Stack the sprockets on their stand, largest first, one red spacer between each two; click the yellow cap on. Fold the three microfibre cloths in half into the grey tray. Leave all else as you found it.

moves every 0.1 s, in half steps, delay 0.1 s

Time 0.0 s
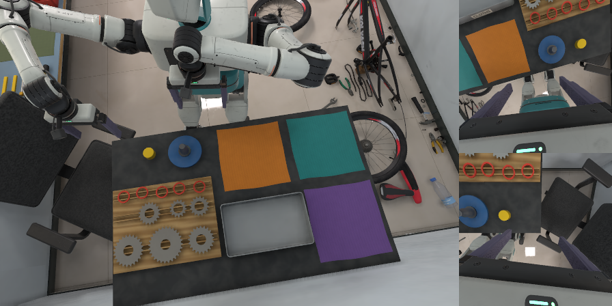C572 R380701329499600500400499497128e341632393 L470682348500600500400500496128e543635350

hold
L506500500
L515500500e516494510
L527500500e529486518
L539500498e539492519
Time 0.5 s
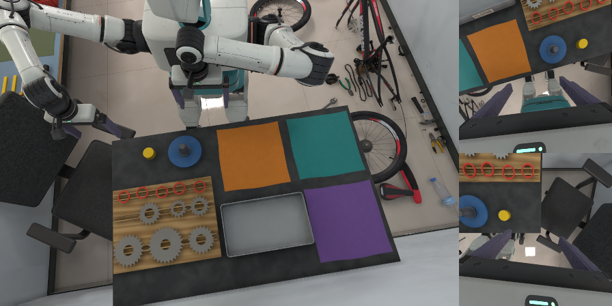C572 R380701329500600500400500497128e341632393 L473682348500600500400500496128e546634352

L554502498e551504518
L566502498e560514519
L579502497e571508535
L587502496e575506546
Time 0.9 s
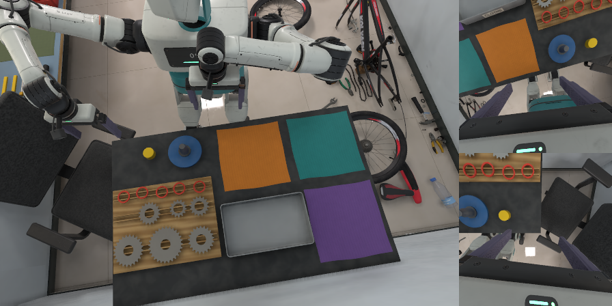C572 R380701328500600500400500497128e341632393 L487683348499600500400499496128e560635357

L589502498e574516544
L590502500e569526541
L591502497e566520551
L591502497e562518558
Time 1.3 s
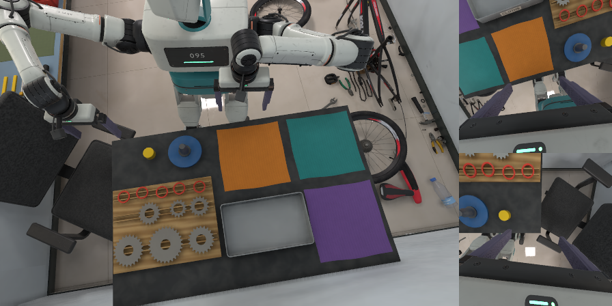C572 R380701329500600500400500497128e341632393 L507683347499600500400499496128e576640368

L589500498e556524554
L589502498e551524556
L591504497e545522557
L591502497e539528553
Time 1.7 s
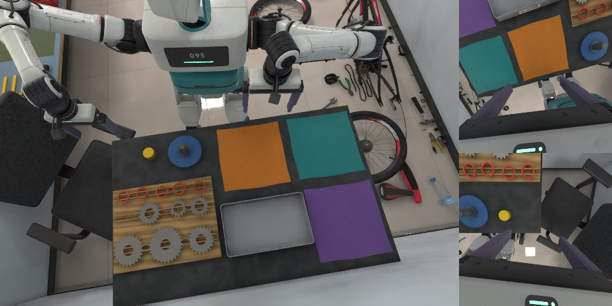C572 R380701329500600500400500497128e341632393 L527684346499600500400499496128e588645381

L587500496e533532544
L580502496e528528542
L568502498e521516542
L556500499e514504538
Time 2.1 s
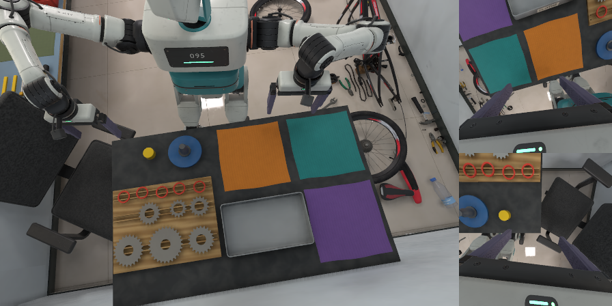C572 R380701329500600500400500497128e341632393 L544684346499600500400499496128e594651390

L542500500e509500531
L529500497e504496520
L516500499e501496510
L506500500
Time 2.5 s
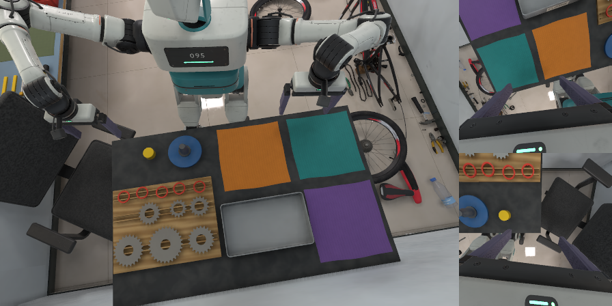C572 R380701329499600500400499497128e341632393 L551684345500600500400500496128e596651395

hold
hold
B502500502
B511500510
B526501524
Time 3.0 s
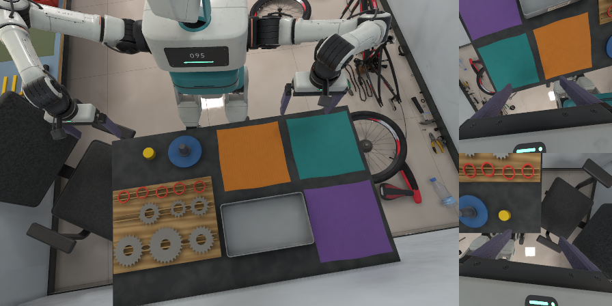C572 R380700328499600500400499496128e341632390 L552684345500600500400500496128e596651395

L503502495 B539501537
R502502493 B544501541
B539501536
B525501524
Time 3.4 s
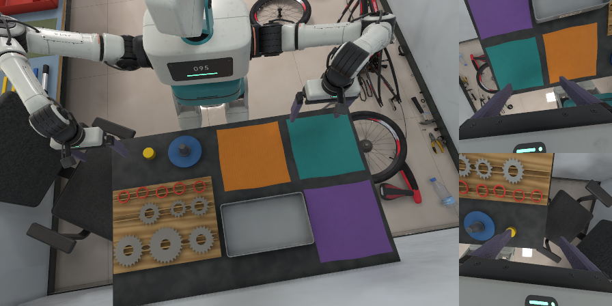C572 R393701302499600500401499486128e348632359 L561684338500600500401500485128e600651393

hold
R499498506 L497498505
hold
hold
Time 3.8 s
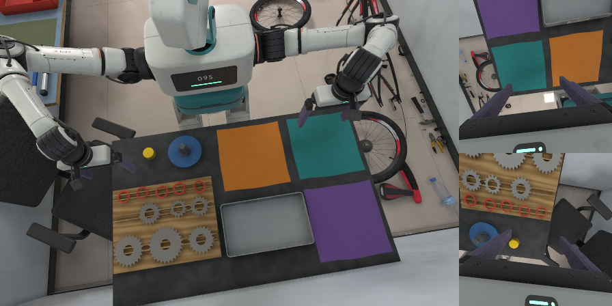C572 R396700297499600500401499483128e349632355 L564684338500600500402500482128e601651393

hold
hold
hold
hold
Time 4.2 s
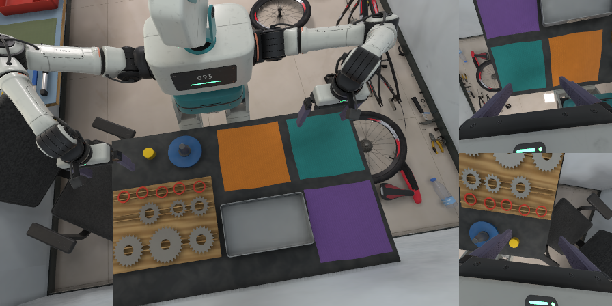C572 R396701297499600500401499483128e349632355 L564684337500600500402500482128e601651393

hold
hold
R496498499500504498500
R489498498499508494500
R483496497501512492500
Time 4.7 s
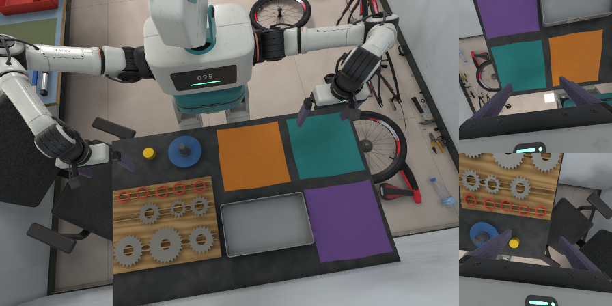C572 R395700297501600499401501486128e347633356 L564684337500600500402500482128e601651393

R479496495500516488500e482518517
R477496494499522484500e477524522
R474498492501524482500e473534523
R472500492503526479500e473540521
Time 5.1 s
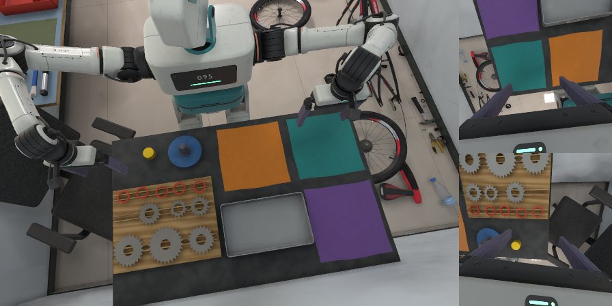C572 R390699295513599498401513501128e342639360 L564684337500600500402500482128e601651393

R472504492504528475500e471550521
R474508492505530471500e471556521
R478514491507530468500e472566517
R486518488509528466500e475574510
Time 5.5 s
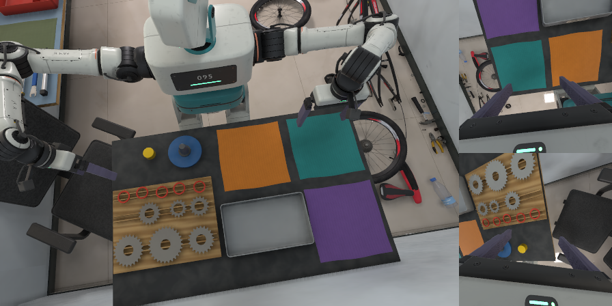C572 R385701294534594497409534523128e336652365 L564684337500600500402500482128e601651393

R496522486512524464500e482580499
R508526485514522461500
R521530482518518461500e495588485
R539530478520512460500e503590467
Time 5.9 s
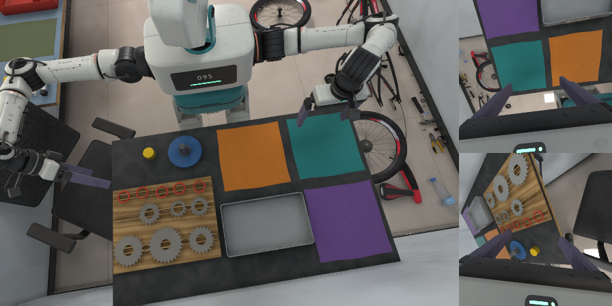C572 R386706290560580498428555542128e333671363 L564684337500600500402500482128e601651393

R555530475522508460500e515586453
R572524472522502462500e525580443
R589518472523496468500e536572433
R603510471522492472500e546560424
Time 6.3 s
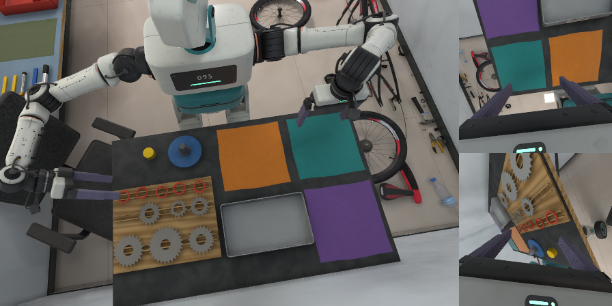C572 R398712285578562507445564553128e336685355 L564684337500600500402500482128e601651393

R613500474522486476500e557546416
R618494481523482482500e565528413
R623488482521480491500e573512411
R621490485520482501500e577496415
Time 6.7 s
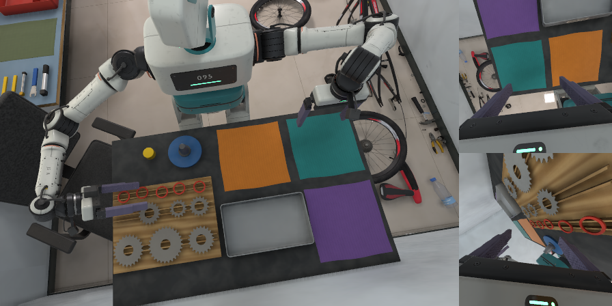C572 R427711279585545529447562558128e353695331 L564684337500600500402500482128e601651393

R613496486521486515500e580482420
R601508484521492527500e580466428
R583520476519500540500e579454437
R562530468515510552500e576444445
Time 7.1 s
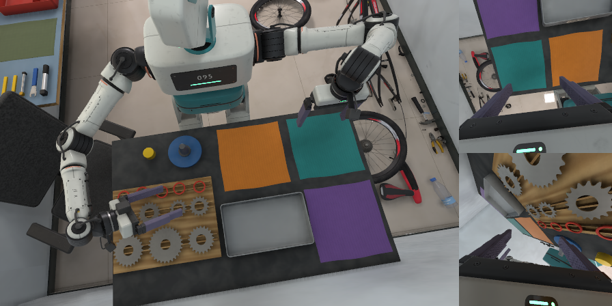C572 R449713275573554543433540563128e371689314 L564684337500600500402500482128e601651393

R540534457510518561500e572436458
R518532447504526564500e568436469
R498526439498534563500e559440476
R482516436491538560500e552442484
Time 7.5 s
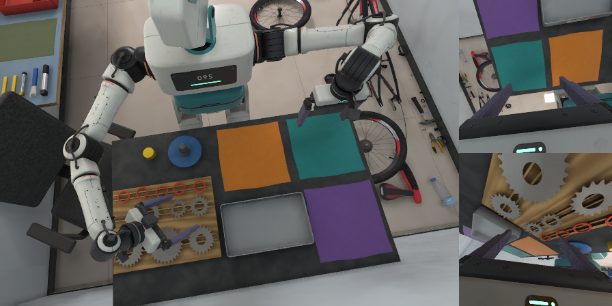C572 R454719264548580536436505576128e387675306 L564684337500600500402500482128e601651393

R471504434487538557500e547440492
R465490435484538551500e544440497
R464478439481534544500
R463474445482532537500
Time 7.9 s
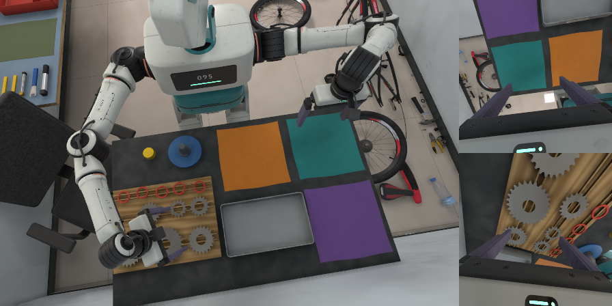C572 R447718252524595519457493590128e395665305 L564684337500600500402500482128e601651393

R466470453483528531500
R470468462484524525500
R475472472485518519500
R483478481488514514500
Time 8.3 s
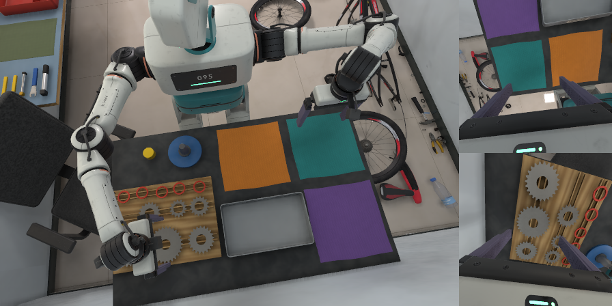C572 R440711242504600503479498598128e403656305 L564684337500600500402500482128e601651393

R490488487
R497496494498502502500
hold
hold
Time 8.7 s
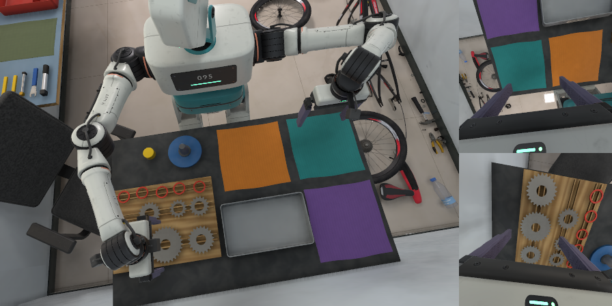C572 R438709240500600500483500598128e404655306 L564684337500600500402500482128e601651393

R500512500
R498528500
R498544500e484512499
R498556500
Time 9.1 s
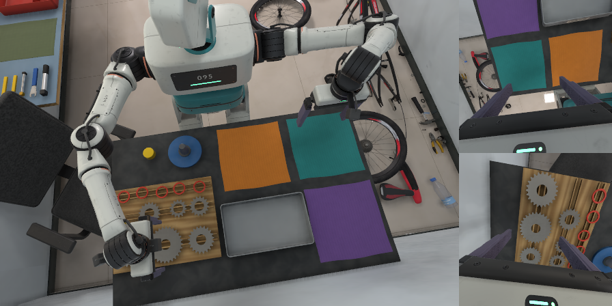C572 R438715240500600500482500598128e402657305 L564684337500600500402500482128e601651393

R498560500
R498560498500502500500
R500548498
R500534500
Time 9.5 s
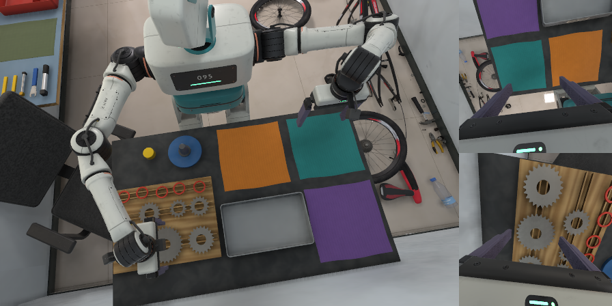C572 R438726240500600500483500599128e400661305 L564684337500600500402500482128e601651393

R500516500
hold
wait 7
R500502500
R500504502
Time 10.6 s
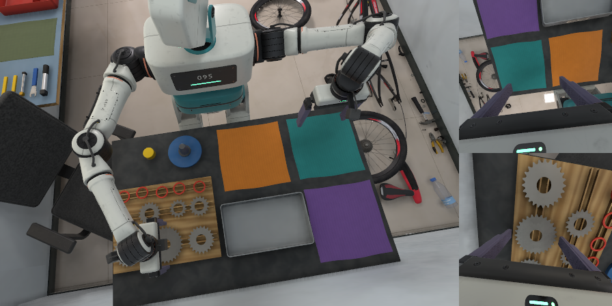C572 R438729240500600500483500599128e399663304 L564684337500600500402500482128e601651393

R500508502
R500512502
R502512502
R500512502
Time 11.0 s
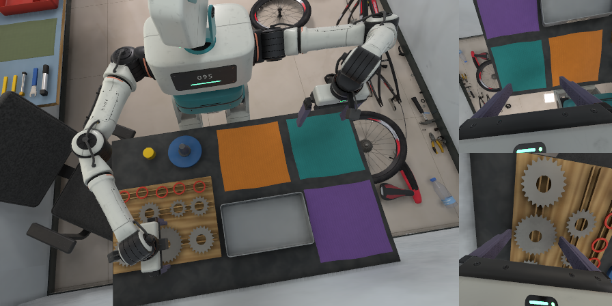C572 R438731241500600500483500599128e399664304 L564684337500600500402500482128e601651393

R500510500
R500506500
R502504500
hold
